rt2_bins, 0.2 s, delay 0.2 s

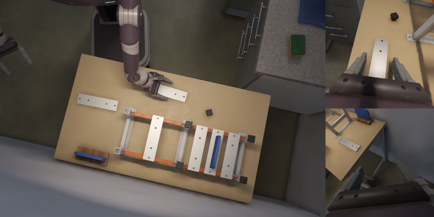R 393 -353 167, 64 30 -70, 42 -91 0, 94. L 501 300 44, 22 67 -71, 95 -32 -1, 72. Base. Camera 781 271 1522, -13 0 -99, 4 100 0

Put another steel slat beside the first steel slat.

0 128 128 128 128 128 128 0 128 128 120 126 127 126 59 128 128 128
